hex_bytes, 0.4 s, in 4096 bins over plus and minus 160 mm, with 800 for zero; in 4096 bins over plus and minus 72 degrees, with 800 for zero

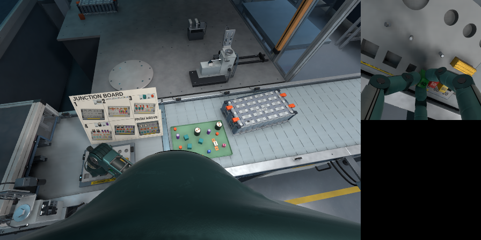R -348 780 158, 5 100 1, 99 -5 16, 12, tips 0 -10 149, 14 8 152, -14 8 152. Base. Camera 843, 0 87 50, 100 0 0

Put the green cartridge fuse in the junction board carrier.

7F3803826800800800FF2800800800800800800800800800800800800
